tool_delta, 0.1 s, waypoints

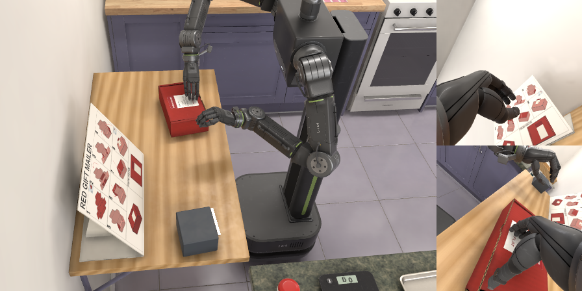R -38 1111 1373, -2 99 11, 12 11 -99, 81, tips 12 -11 103, 18 89 104, 3 89 105, -10 90 102, -23 87 86. L -6 1048 1109, -87 41 -28, 39 91 13, 14, tips 13 -26 104, 18 -52 106, 3 -53 106, -10 -52 102, -23 -54 91. Base. Camera 1200, 4 72 69, 100 -5 0

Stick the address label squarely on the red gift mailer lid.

R500501503501501501500t500499500m501500501r500499500l500501499 L501499501500500500501t500500500i500500500m500500500r500500500l500501500 B500501500
